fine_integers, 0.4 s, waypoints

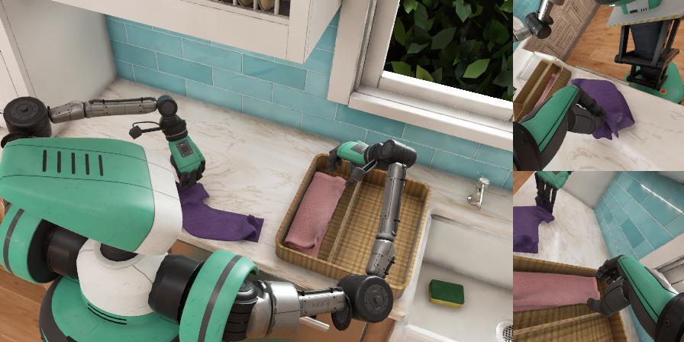R 562 -299 1064, 9 15 -99, 48 86 17, 44, tips 15 17 124, 21 77 125, 4 76 126, -12 77 121, -27 78 109. L 424 98 998, 5 10 -99, 51 85 12, 0, tips 14 -40 124, 22 -49 125, 5 -48 125, -13 -47 122, -27 -49 109. Base. Camera -384 -431 2030, 65 25 -72, 39 -92 2
56211,-29925,106400,7850,29842,2522,4436,1497,1725,12426,2070,7675,12522,421,7647,12567,-1244,7681,12129,-2740,7848,10935,42366,9828,99817,8341,30006,1775,0,1422,-4024,12426,2157,-4921,12533,529,-4811,12505,-1289,-4718,12193,-2721,-4892,10931,0,0,0

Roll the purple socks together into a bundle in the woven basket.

56233,-29930,106381,7693,29853,2447,4434,1489,1685,12418,2100,7737,12506,449,7687,12526,-1241,7687,12125,-2734,7867,10933,40779,5641,97342,5855,29757,5283,0,2102,-8266,9808,1773,-2351,11134,489,-3581,11803,-1289,-4760,12155,-2713,-4888,10932,8,6,1
